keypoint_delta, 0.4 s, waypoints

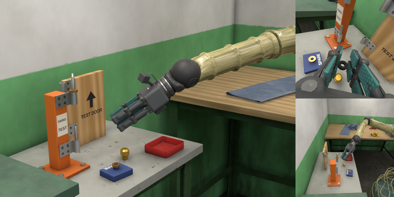R -84 431 1248, -82 54 -17, -19 2 98, 21. Camera 555, 0 28 96, 100 1 0

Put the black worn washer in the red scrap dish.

R565519523523543554537541514
